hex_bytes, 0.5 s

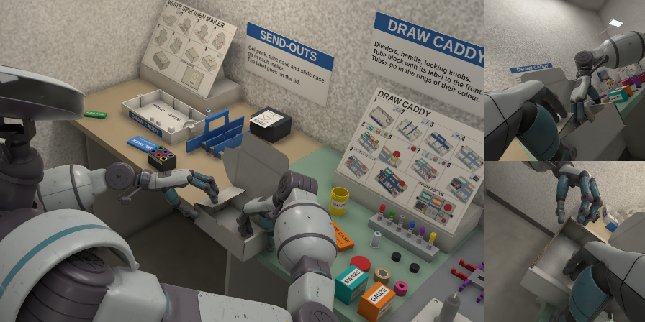R 123 1087 1209, 7 100 -5, -69 8 72, 77, tips 21 11 153, 30 109 154, 6 107 154. L -43 1027 1274, 71 70 -10, -70 69 -15, 55, tips 21 -22 153, 30 -98 155, 6 -97 154. Base. Camera 1963, 4 56 83, 100 -7 0

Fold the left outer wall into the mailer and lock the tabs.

8008008008008008006568008008007FE7C78107FC7E17FE81083487944B6DD888964800800800800800800800800800800800800
